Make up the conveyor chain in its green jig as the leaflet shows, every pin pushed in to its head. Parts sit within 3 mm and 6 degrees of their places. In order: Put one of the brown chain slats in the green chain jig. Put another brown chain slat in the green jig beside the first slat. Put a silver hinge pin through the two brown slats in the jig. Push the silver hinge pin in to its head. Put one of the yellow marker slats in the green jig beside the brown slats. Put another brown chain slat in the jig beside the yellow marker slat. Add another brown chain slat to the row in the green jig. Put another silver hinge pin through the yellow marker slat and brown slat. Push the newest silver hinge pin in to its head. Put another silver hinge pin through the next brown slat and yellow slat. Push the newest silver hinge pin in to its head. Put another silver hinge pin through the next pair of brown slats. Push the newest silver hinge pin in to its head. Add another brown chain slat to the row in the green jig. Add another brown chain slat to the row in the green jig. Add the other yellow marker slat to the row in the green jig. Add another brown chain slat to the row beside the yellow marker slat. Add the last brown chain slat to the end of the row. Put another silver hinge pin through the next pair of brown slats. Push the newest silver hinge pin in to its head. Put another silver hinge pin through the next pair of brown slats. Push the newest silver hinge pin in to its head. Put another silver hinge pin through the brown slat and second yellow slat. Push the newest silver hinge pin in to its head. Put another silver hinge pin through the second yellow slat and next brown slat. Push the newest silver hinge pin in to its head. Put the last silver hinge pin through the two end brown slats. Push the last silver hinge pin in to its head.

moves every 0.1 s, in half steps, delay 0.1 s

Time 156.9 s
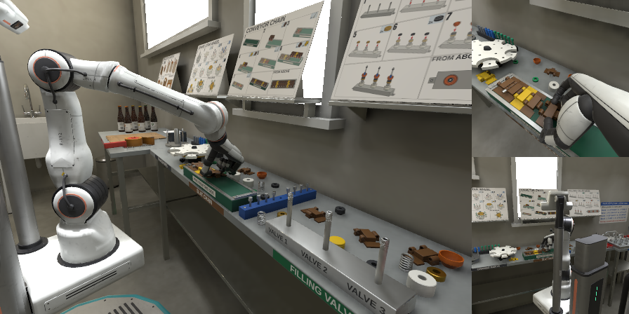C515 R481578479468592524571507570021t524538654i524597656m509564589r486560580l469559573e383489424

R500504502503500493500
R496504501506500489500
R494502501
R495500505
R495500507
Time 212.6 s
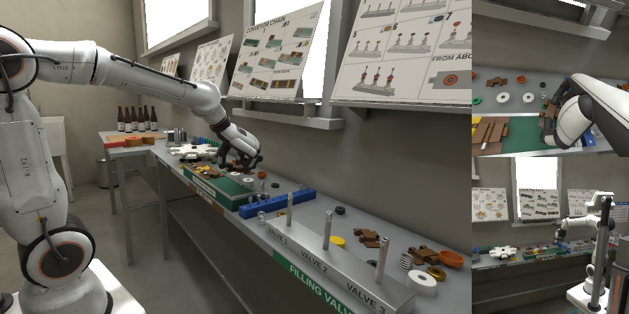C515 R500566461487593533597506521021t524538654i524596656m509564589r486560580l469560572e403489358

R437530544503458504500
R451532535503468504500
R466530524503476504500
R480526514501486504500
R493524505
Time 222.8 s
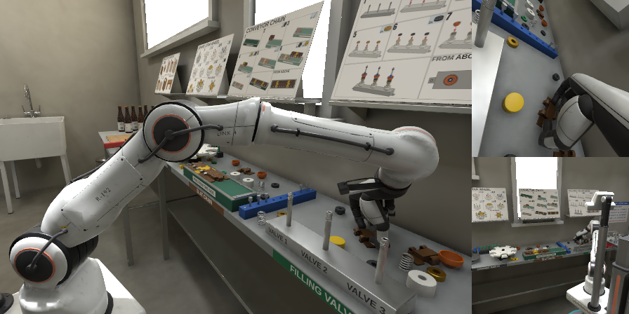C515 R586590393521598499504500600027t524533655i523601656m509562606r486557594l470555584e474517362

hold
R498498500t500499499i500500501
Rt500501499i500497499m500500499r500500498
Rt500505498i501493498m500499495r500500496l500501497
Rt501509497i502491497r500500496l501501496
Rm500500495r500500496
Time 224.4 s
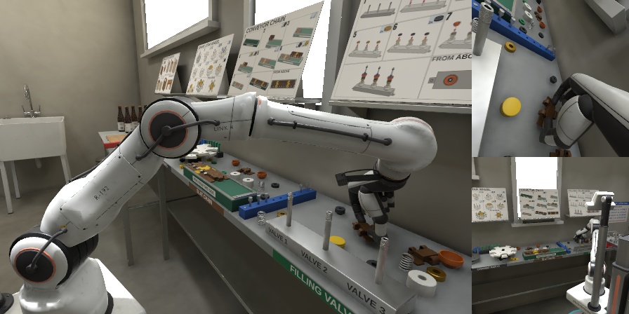C515 R585585394520598499506500600020t524538655i524596656m509562591r486558581l469559573e472515362

R425448556498522500500
R410450565498526500500
R397454573498528500500
R390462579498530500500
R388468581498532500500
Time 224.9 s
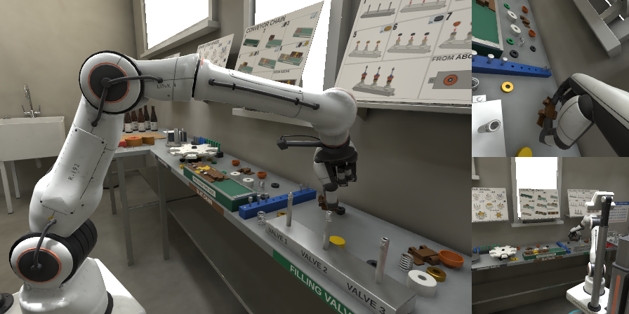C515 R562573411519598493529501596021t524538655i524596656m509564589r486560579l469559572e447497368

R392474578498532502500
R395480574498530502500
R399484571498528502500
R404488568498528502500
R410492567500528502500
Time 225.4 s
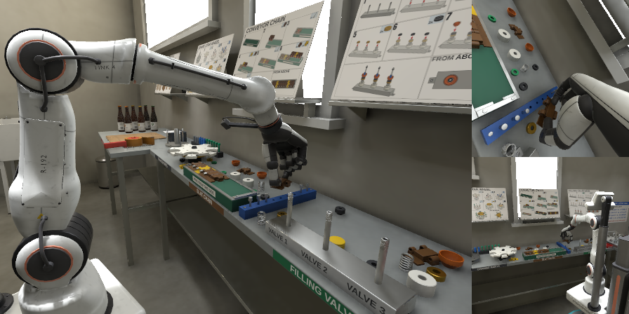C515 R534567431516598486555503583021t524538655i524596656m509564589r486560579l469559572e418489367

R414496564500526502500
R414500562500526502500
R414504562498526502500
R412510564498526502500
R414518564500526502500
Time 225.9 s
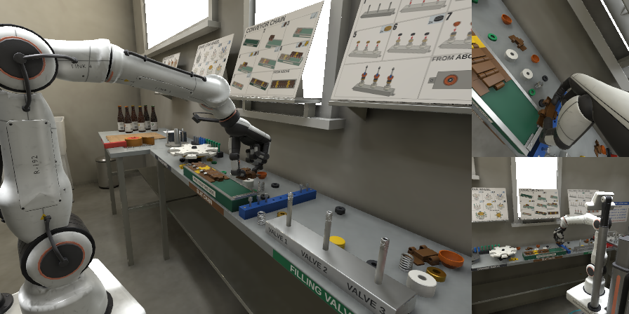C515 R510567449512598481574504567021t524538655i524596656m509564589r486560579l469559572e408488363

R423524556500524502500
R439528545501520504500
R457530532501514504500
R477528516
R491520504500502502500
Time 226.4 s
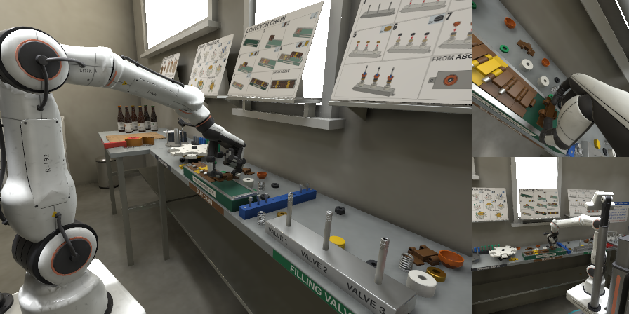C515 R493574461507598480585505553021t524538655i524596656m509564589r486560579l469559572e410488365

R498510498
hold
hold
hold
hold
R502498500
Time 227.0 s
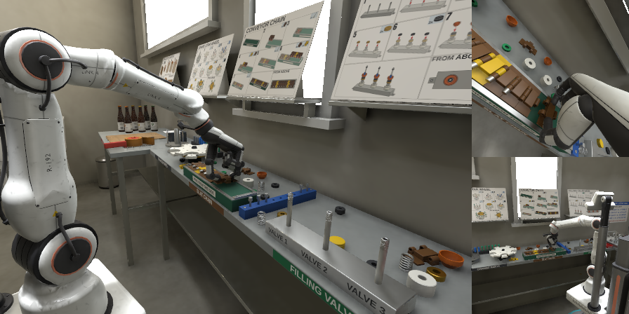C515 R492576461506598480585505553021t524538655i524596656m509564589r486560579l469559572e410489366

R504498499
hold
hold
R498508500
R496514503500500502500
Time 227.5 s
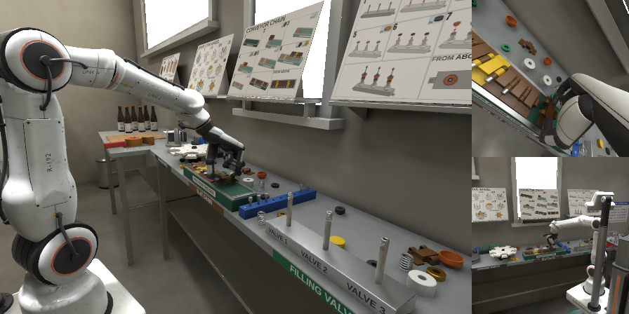C515 R492576462506598480585505553021t524538655i524596656m509564589r486560579l469559572e410489366

R499512504
R501504504
R500502502503500493500
R498504500506500489500
R496502501
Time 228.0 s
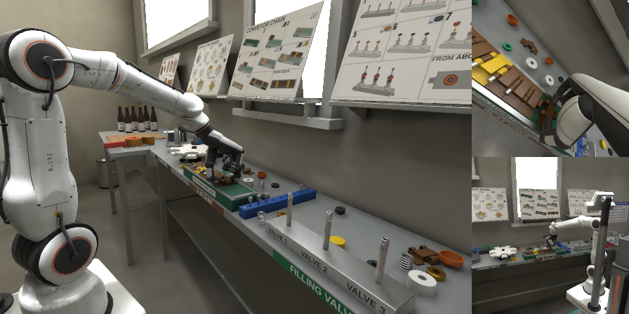C515 R492579463508598481585503553021t524537655i524595656m509564589r486560579l469559572e411489367

R496500503504500497500
R497500505
R495500507500500500500
R494498509
R492498512
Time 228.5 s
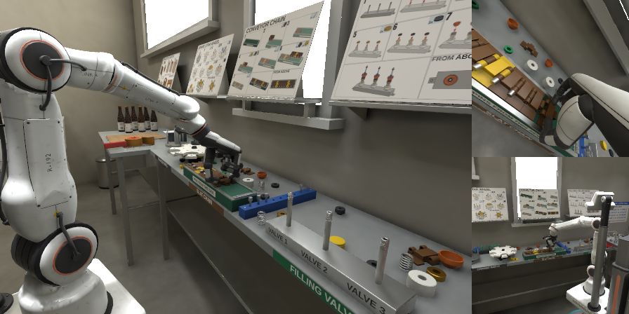C515 R491580464510598483585500553021t524537655i524595656m509564589r486560579l469559572e410489366

R494500509
R497500505
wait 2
R500500500t501507498i501494498r500501500
R500502500t500502499i500498499
Rt500499500i500501500r500499500
R500500498t500499500r500499500
Rt500498500i500502500
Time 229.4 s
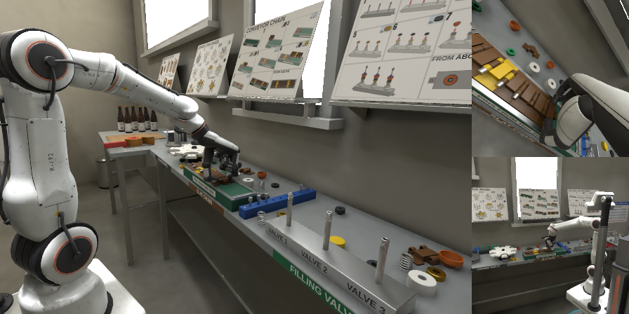C515 R490580466510598483585500553023t524536655i524596656m509564589r486560580l469559572e411489367

R500498498t500498500i500503500
R500494498t499496500i499504500
R500486498t499498500
R500478498t500499500m500499506r500500504l501498504
R500476498m500499508r500499505l500498505
R500484498i500500501m500499508r500498511l501498508
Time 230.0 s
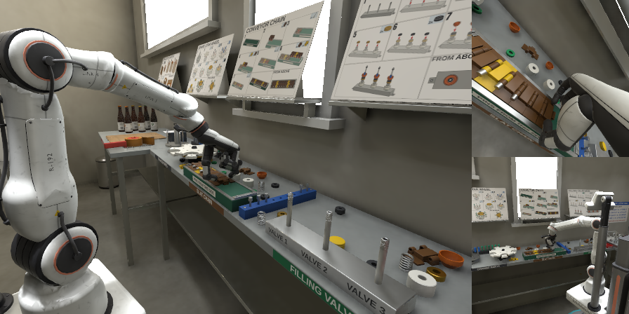C515 R490577466511598483585500553028t523533655i523601656m509563590r486559580l469559573e410489366

Rm500500509l501498506
Rm500499508l500500504
Rr499500503l500500502
R500496500m500500503r499500503l500500503
R495482505r500500502
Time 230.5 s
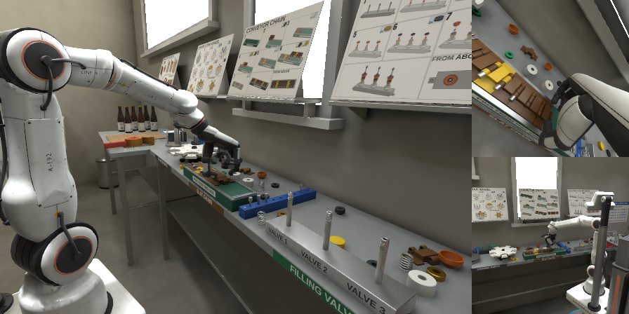C515 R490575466510598483585500553027t523533655i523601657m509562604r486557591l469556581e410489366

R486466513502504502500
R465458533507510503500
R444460553509514505500
R423470571511518506500
R416480578512522508500
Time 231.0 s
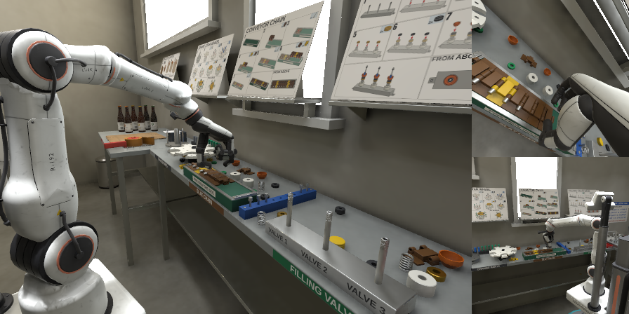C515 R482567473508599487588499547027t523533655i523601657m509562605r486557594l469556584e410489367

R416486578514522508500
R425492570513518506500
R437494556511514504500
R451496543509512505500
R467496530507508503500
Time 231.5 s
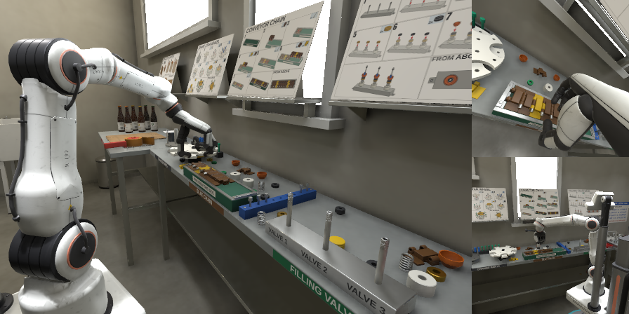C515 R461564493502600497595499530027t524533655i523601657m509562605r486557594l469556584e412490378

R479498520505504503500
R489498508
hold
hold
hold
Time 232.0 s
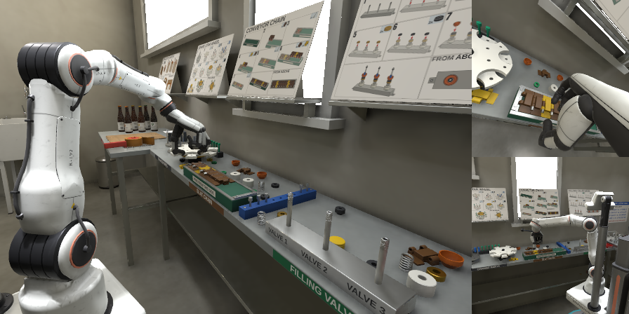C515 R456564499500600500597500526027t524533655i523601657m509562605r486557594l469556584e411490382

hold
Ri500501500
Rt518509504i500511504m499500508r500499502
Rt552535500i501543510m498515545r499500524l501498509
Rt568562483i506578498m496576572r494538569l495511543
Rt552582461i510579483m498638541r489611566l482559563
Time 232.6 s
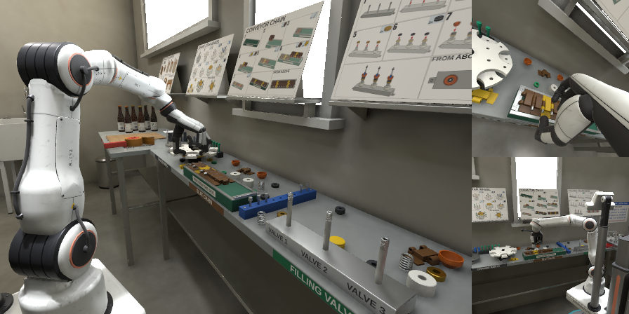C515 R456564499500600500597500526025t545542659i523616663m508562620r486556600l470555586e411490382

Rt509583448i512557472m499638492r490639522l468607534
Rt485557463i509522484m501582466r495609477l477601498
R500498498t486525483i505506494m501516488r501534482l492554481
Rt493502502i503494505m500491508r501504497l501518486
Rt495487515i503482516m500425531r502466520l502495503
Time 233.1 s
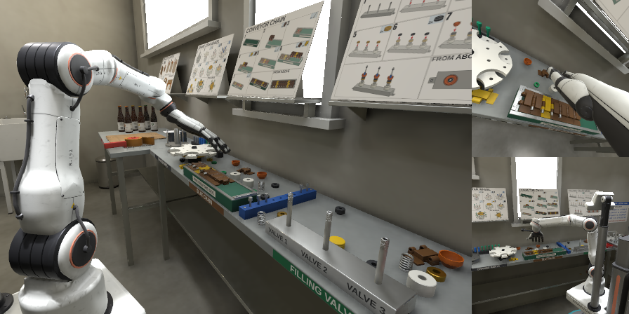C515 R456564499500600501597500526039t584646605i537699642m506714649r476698646l442665631e411490382

Rt484478523i504473522m501363496r506395512l510441519
Rt471472522i503470521m502364438r509362458l523391490
Rt469481512m501421417r508400421l523399446
Rt479490505i500488506r504463428l524450435
Rt491495501i499491504m500499484r501497470l507493458
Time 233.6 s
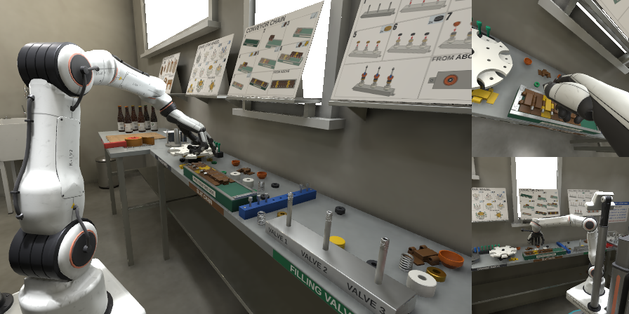C515 R456564499500600500597500526000t555617633i541665668m508557613r485555618l462560620e411490382

Rt499496501m500501492r500500493l500500489
R498500500500502500500t500496502i500496502m500502494r500501494l500501494
R488500510502504500500t500498501l500501497
R472502523506506499500t500499500r500500497l500501498
R453508543510510500500r500500499
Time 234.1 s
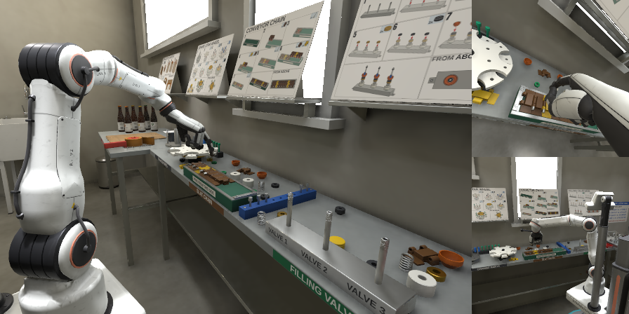C515 R454564500500600501597500525000t546611635i541656672m508557591r486553585l469553578e411491383

R436514560512514500500
R423524571514518500500
R416534576514520501500
R421544571513518502500
R432550561513516504500
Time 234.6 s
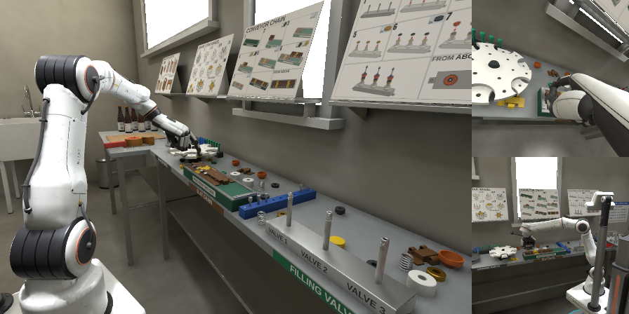C515 R437569517501599512599497510000t547611634i541656672m508557591r486553584l469553578e407495398

R447546546511514504500
R459538534509512505500
R472528523507508503500
R482518513505504503500
R493506505
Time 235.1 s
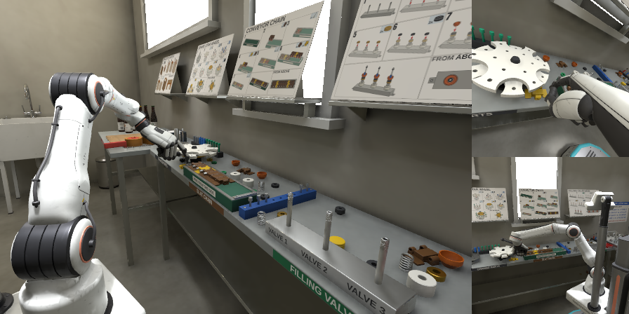C515 R423581530502598520600499497000t547611634i541656672m508557591r486553584l469553578e402503411

hold
R502498498500500500500
hold
hold
R502512502
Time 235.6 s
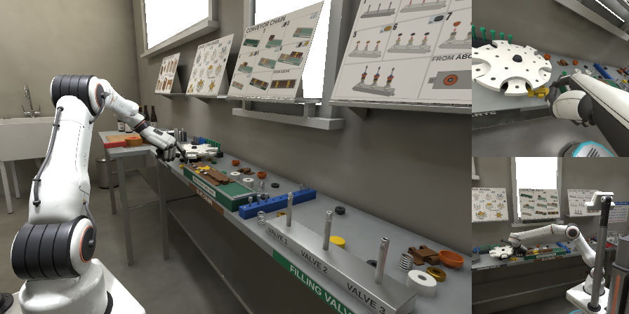C515 R422582531501598520600500496000t547611634i541656672m508557591r486553584l469553578e402503412

R505526503
R502528502
R502518500
hold
hold
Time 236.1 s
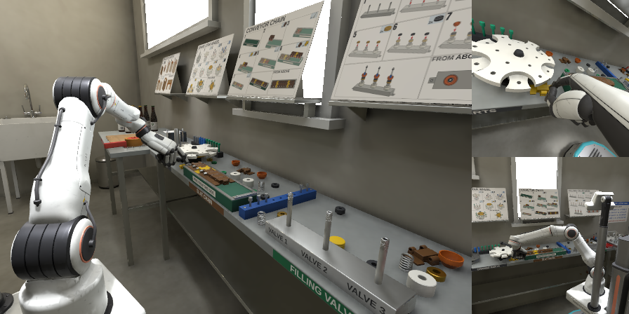C515 R422588532501598520600500496000t547611634i541656672m508557591r486553584l469553578e402505414

hold
R499502494500496500500
R500502490500490502500
R501502482500482502500i499499501
R499502474500474502500
R499502470500470502500
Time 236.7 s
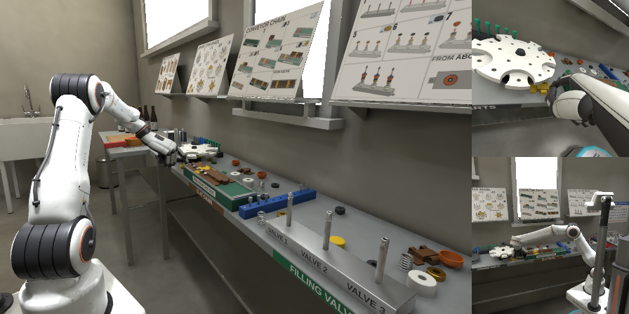C515 R422588530500598521600499504000t547611634i541658671m508557591r486553584l469553578e403502410

R501500469500470502500i499496502
R503500469500470502500i499495502
R503500473498472502500
R503500483498482502500
Ri499495502
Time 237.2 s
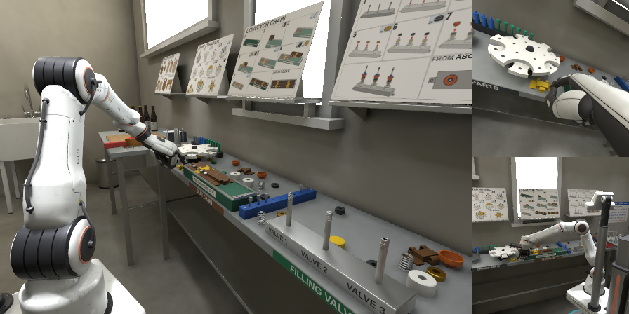C515 R422588523494598520595499532000t547611634i541658672m508557591r486553584l469553578e406495396

hold
Ri499494502
R499502496
R500502490498492502500
R501502482498484502500i498495502
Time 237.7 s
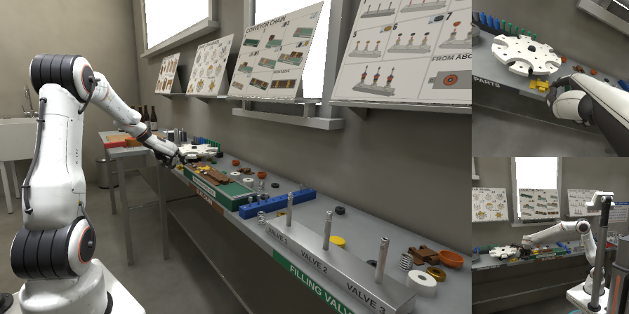C515 R422588522494598520594499535000t547611634i541657672m508557591r486553584l469553578e406494395

R502502477498480502500i498494502
R500502478498482502500
R501502486499488504500
R501502494
hold
